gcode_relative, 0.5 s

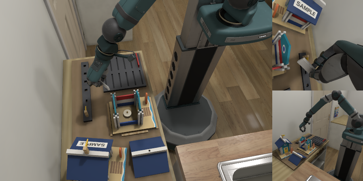R 211 -583 1077, -28 3 -96, 57 -79 -20, 3, tips 15 38 125, 21 55 126, 4 56 125. Base. Camera 716 -543 1741, -54 11 -83, 19 98 1

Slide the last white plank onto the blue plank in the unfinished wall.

G91 G1 X50.2 Y33.6 Z24.1 A5.8 B6.0 C18.4 S0.3
